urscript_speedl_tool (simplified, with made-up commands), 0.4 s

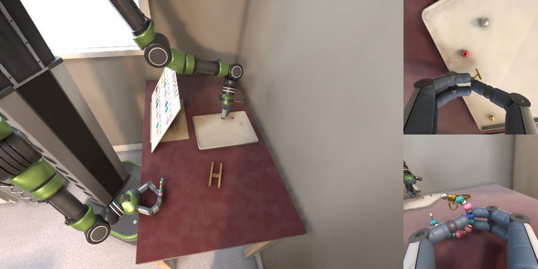R -133 695 271, 98 2 19, 19 8 -98, 5, tips 0 -12 129, 12 11 130, -12 12 130. L 140 701 718, 2 100 7, -28 7 -96, 0, tips 0 8 129, 12 -8 130, -12 -5 129. Base. Camera 732, 2 77 64, 100 -2 0

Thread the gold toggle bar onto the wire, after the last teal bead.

right: speedl(in_tool([0.000, 0.000, 0.000, 0.00, 0.00, 0.00]), a=5)
right: rq_move(255)
right: set_thumb([0.000, 0.000, 0.000])
right: set_index([0.000, 0.000, 0.000])
right: set_middle([0.000, 0.000, 0.000])
left: speedl(in_tool([0.000, 0.000, 0.000, 0.00, 0.00, 0.00]), a=5)
left: rq_move(255)
left: set_thumb([0.000, 0.000, 0.000])
left: set_index([0.000, 0.000, 0.000])
left: set_middle([0.000, 0.000, 0.000])
set_base([0.000, 0.000, 0.000])
